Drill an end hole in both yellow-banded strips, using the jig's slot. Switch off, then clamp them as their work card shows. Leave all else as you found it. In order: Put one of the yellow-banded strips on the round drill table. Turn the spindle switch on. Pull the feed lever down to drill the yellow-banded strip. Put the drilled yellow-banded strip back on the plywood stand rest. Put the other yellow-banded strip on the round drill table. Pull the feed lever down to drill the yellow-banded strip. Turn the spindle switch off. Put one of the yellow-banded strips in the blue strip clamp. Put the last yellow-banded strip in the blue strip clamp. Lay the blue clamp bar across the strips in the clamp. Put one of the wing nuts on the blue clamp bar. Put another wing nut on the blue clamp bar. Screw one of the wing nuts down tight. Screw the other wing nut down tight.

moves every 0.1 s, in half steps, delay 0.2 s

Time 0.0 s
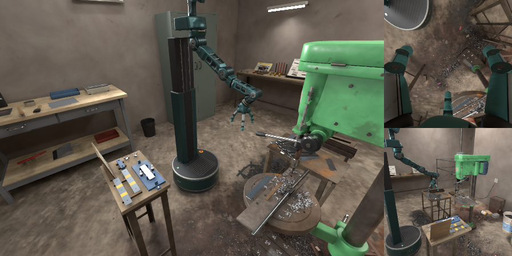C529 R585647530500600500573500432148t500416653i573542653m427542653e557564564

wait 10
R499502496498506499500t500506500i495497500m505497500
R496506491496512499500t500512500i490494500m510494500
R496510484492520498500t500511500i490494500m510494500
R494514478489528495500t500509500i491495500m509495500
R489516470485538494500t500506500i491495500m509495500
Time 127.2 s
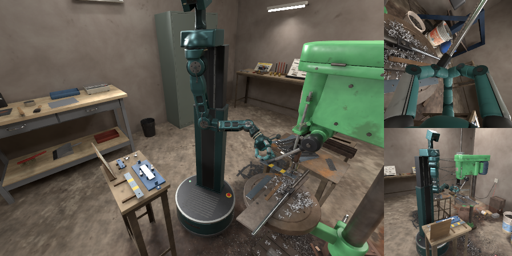C529 R594648428497520402413451493000t500493635i506503637m494503636e516625499

Rt500500499i496497496m503498496
Rt500508494i486492486m513492487
Rt500514488i478487476m521488477
Rt500516486i477487473m522487474
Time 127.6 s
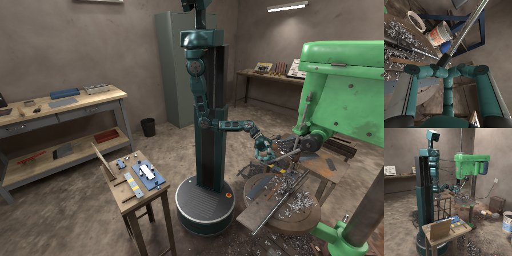C529 R594648428497520402413451493000t500492634i506504636m493504636e516625499

Rt500513488i480488478m519489479
Rt500509492i484491484m515491485
Rt500505495i488493489m511494490
R498498499t500503496i491495491m508495492
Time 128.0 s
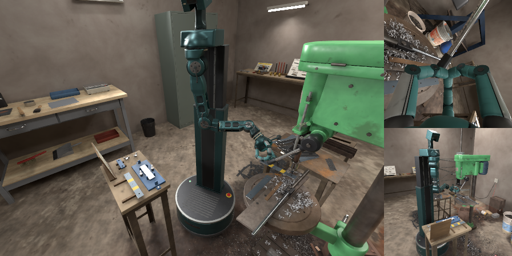C529 R594648428497520402413451493000t500493634i506503635m494503635e517625499

R492486508t500497499i499499496m501500496
R485468519t500487502i511506500m489506500
R477446533t500482505i517510503m483510503
R469428539t500483505
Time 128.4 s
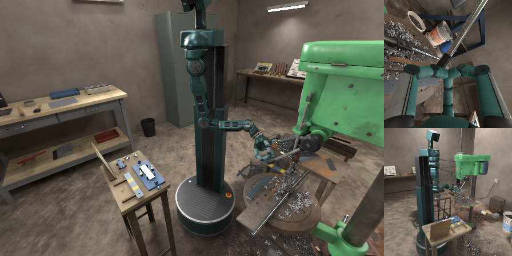C529 R592645430497521402413451493002t500490632i508504633m492505633e514625499

R467418539t500488504i508505502m492505502
R470412533m498501501
R479406525t500497502i499500500
R485402519t500500502m501499500
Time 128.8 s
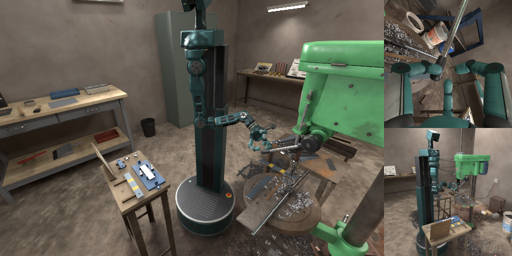C529 R587631438497521402413452492034t500475636i522513637m478513636e509625501

R491400516t500502501i499499500
R508404517500498500500t500503501m502499500
R549414519499494498500t500503498i497498498m503498498
R584426525499490498500t500504497i495497497m505497497
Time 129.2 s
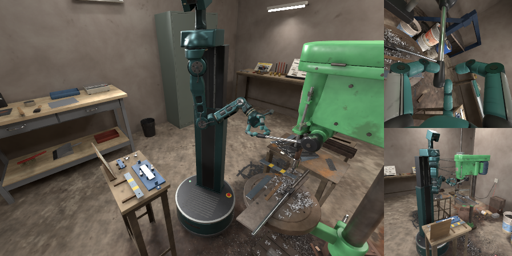C529 R585608442498521402413452491032t500475638i521512636m479512636e516625501

R604434530499488498500t500500499i501500500m499500500
R606436530501486498500t500502499i498499500m502499500
R604434530501484498500t500506497i493496496m507496496
R600432529502484499500t500510494i488493492m512493492
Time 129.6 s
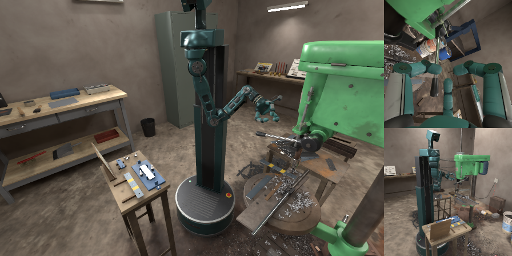C529 R602595447505521402413453485027t500477636i518511635m482511635e538619501

R600430527502482501500t500499502i502501502m498501502
R601428525502482501500
R600426521501482502500t500494504
R598422514499482502500
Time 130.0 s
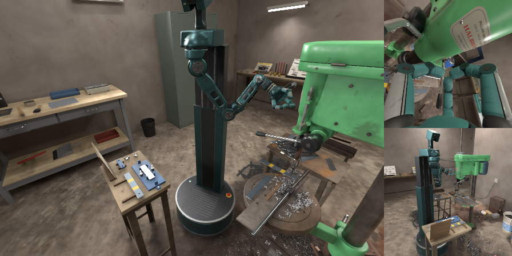C529 R624581454517522404415453475015t500482634i513507633m487507633e558608503

R593420500499482504500
R585424483499482504500
R568436469497486503500
R551456458497490503500
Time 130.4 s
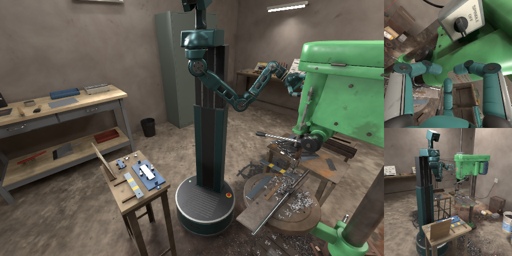C529 R645564455528522407420451465027t500478636i518511636m482511636e575591502

R534480449
R524498448t500504500i497498500m503498500
R516508457500498500500t500506500i496498500m504498500
R511506468i496497500m504498500
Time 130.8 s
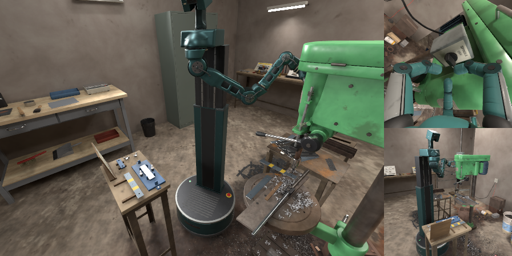C529 R656556446532522408423449461027t500478636i518511636m482511636e579583495

R505504483t500504500i496497500m504497500
Rt500504500i500500499m504498500
Rt500503497i493496495m507496495
Rt500510491i483490485m516491486
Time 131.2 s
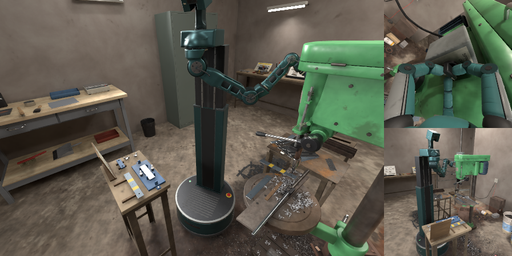C529 R658557441533522408424449460017t500484637i515509637m486508637e579583492

Rt500511490i480488483m517490484
Rt500512491i478487481m518490484
Rt500512491i476486479m519489482
Rt500514490i473485476m521488480
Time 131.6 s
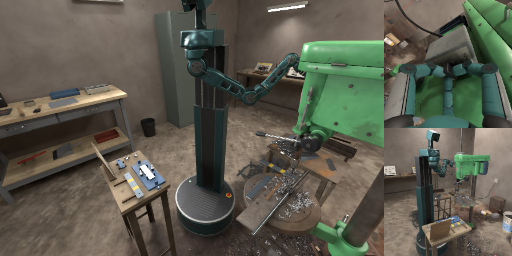C529 R658557440533521408424449461013t500487634i516509636m489507635e579583492

Rm521489480
Ri474485477m520489481
R498498501499500502500m520490480
R498498499495500509500i473485476m520490480
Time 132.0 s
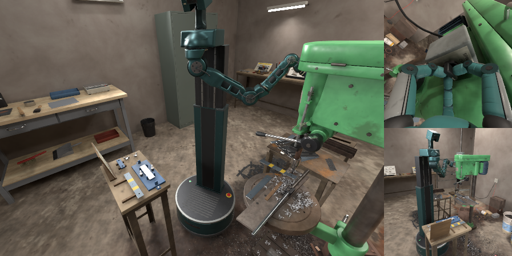C529 R658557441533521408423449461011t500489634i517510636m490506635e579584492

R498498499489500518500t500511490m520490481
R498498499480500530500m520491481
R498498499470500542500m520491481
R499498498464498550500i473484475m519492480
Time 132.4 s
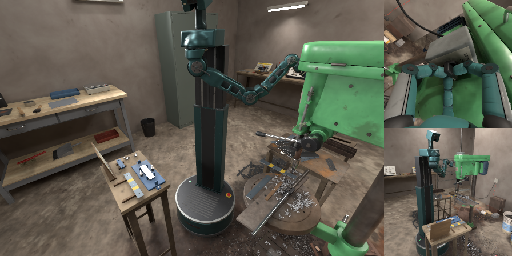C529 R658558441531517407428441465010t500490634i517510636m491505635e580583494

R499496498462496556500i472484473m519492479
R497494495462494558500m518493479
R497492495464494559500m519493479
R497492495464492559500t501509490i471483472m519493478
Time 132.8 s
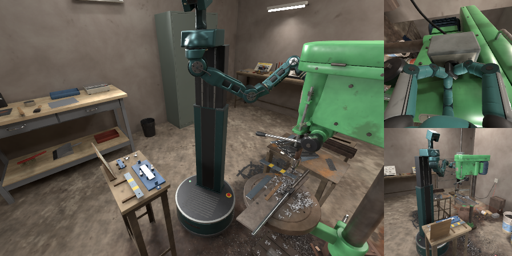C529 R657557441524498403457410491009t500491634i517510637m492505636e581581497

R499492496464490559500i472484473m519493478
R499490496464492557500m519494478
R501490496464494557500t501509491m519494479
R502490499463498552500t501508492m519494480
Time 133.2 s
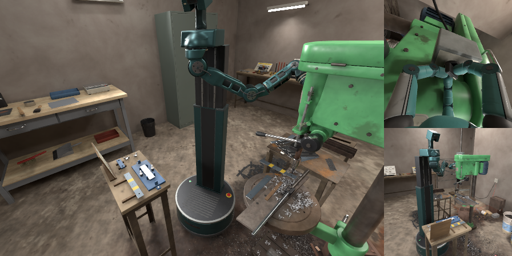C529 R657557440529481406496402518009t500491634i518510636m492505635e581582499

R502492501465498546500t501508492i472484475m519495481
R503492503471500538500t501508492m519495481
R503494503480502528500t501507493i474485478m516493484
R505494503490502516500t500503497i487492492m509498493
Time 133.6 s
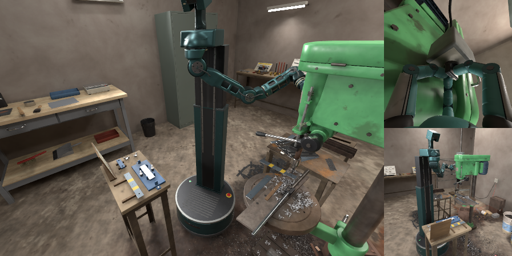C529 R656556440540470413528414543009t500491633i518510635m492505634e579585499

R505496503497502503500t500499500i499499500m500500501
R505496503501502496500i499500500m499501500
R505496505503502495500t500498500i501500500m498501500
R504498507503500495500t500498500i502501500m497502500
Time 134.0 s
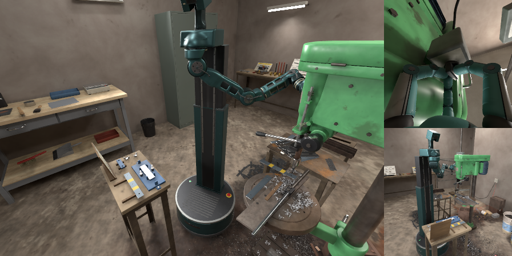C529 R656555440541468415533418546010t500490633i518510636m492505635e578586499

R504500509503500495500t500496500i503502500m496502500
R500504516t500486503i508505500m487507501
R496508522t500484503i506503500m486508501
R490514530t500485502i503502500m486508501
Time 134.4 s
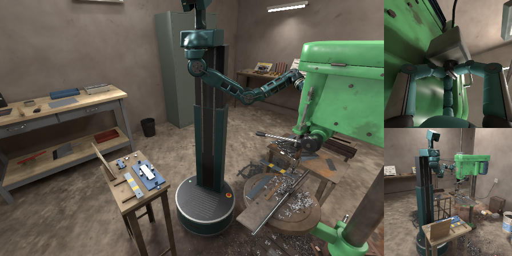C529 R656555440540469414531416545017t500486634i520512636m488507634e578585500

R482514537t500493500i499499500m495503501
R481512532t500501500i497498501m501500501
R485510525t500504500
R493504512t500504500
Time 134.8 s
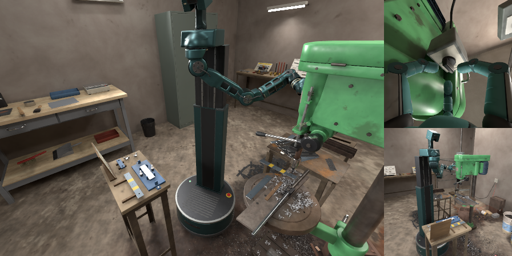C529 R654557447541469414531416545041t500470637i524514636m475514636e576589504

hold
R500502500
hold
hold
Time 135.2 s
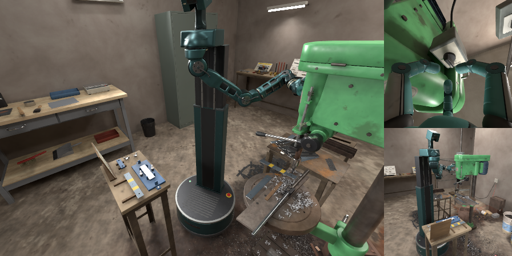C529 R653558450540469414531416545034t500474637i522513637m478513636e575590504

hold
R500498500
hold
hold
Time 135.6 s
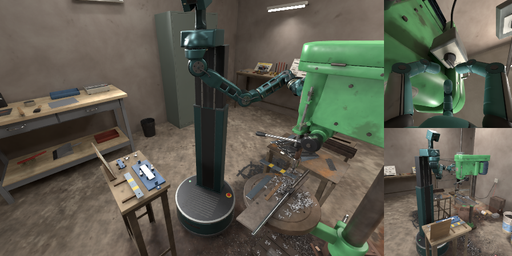C529 R653558450540469414531416545034t500475637i522513637m478513636e575590504

hold
hold
hold
hold
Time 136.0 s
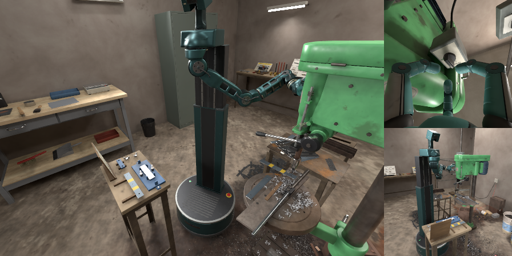C529 R653558450540469414531416545034t500475637i522513637m478513636e575590504

hold
hold
hold
hold
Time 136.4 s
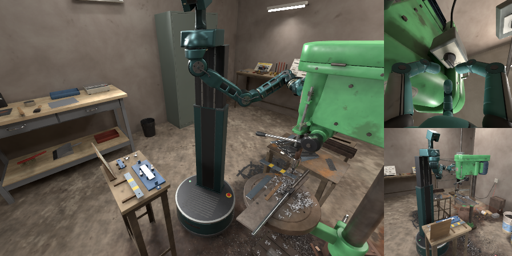C529 R653558450540469414531416545034t500475637i522513637m478513636e575590504

hold
hold
R501504504503494503500t500495500i505503500m496503500
R499510510507488506500t500494500i506503500m494503500
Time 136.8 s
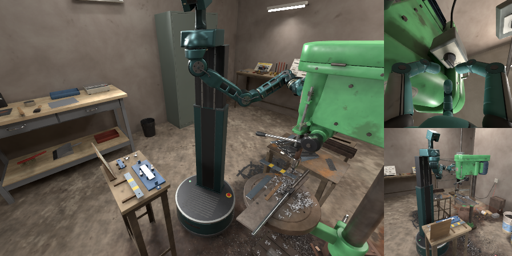C529 R653558450540469414531416545034t500475637i522513637m478513636e575590504

R497518518511480507500
R496524524511472511500
R486536529513464520500t500499500
R472550534513456528500
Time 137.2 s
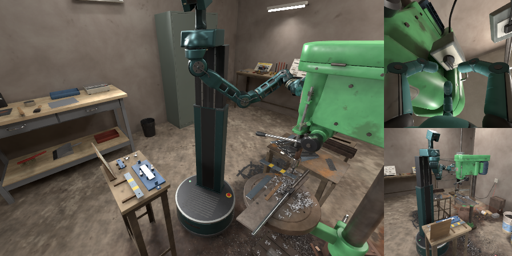C529 R653562453554478419530415543046t500469637i527516637m473516636e571595505

R452568539509452537500
R438582539503452544500
R435594534499458549500
R441604526496462553500
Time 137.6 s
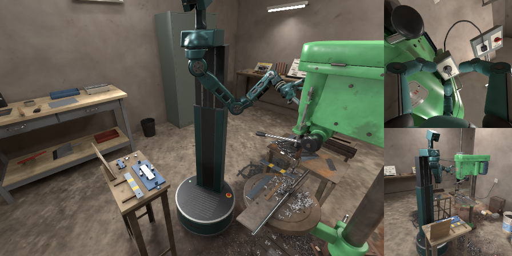C529 R645577462581501441536421549047t500468637i528516637m472516636e557609503

R453612514495466557500
R461616506497470559500
R468616498497472559500
R473618493497474559500
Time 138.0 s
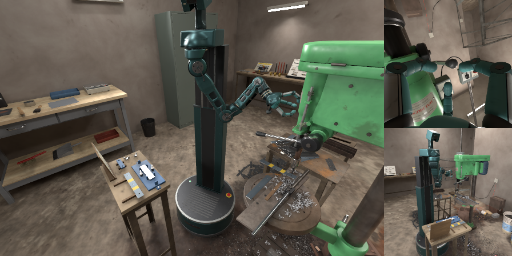C529 R634601466586535463551440562047t500468637i528516637m472516636e545616500

R475618487499476560500
R473618485500476560500
R474616483502474561500
R474616481504474563500
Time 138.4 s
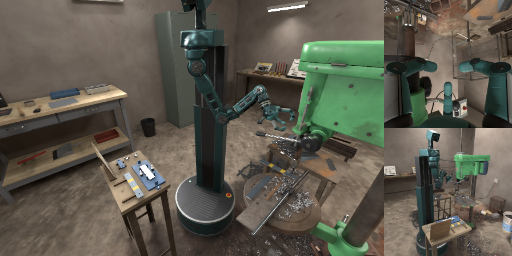C529 R628625465572565475559463572047t500468637i528516637m472516636e542617497

R469616477506472564500
R467612477508470562500
R464602478510472556500
R466586481510474548500
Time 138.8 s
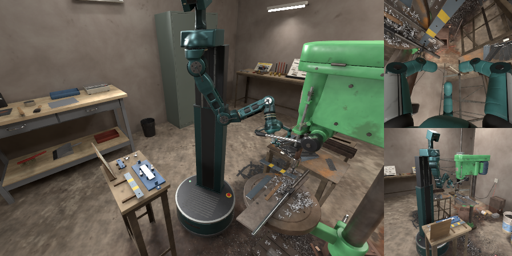C529 R621651461538592490554487583047t500468637i528516637m472516636e547614493

R470570482510478540500
R475552485508482531500
R480536490505486520500
R487522494503490513500
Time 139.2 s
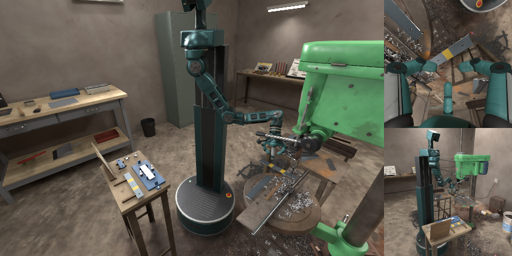C529 R613669457506600502541496591047t500468637i528516637m472516636e554610488

R494510498502496507500
R498502499
hold
hold
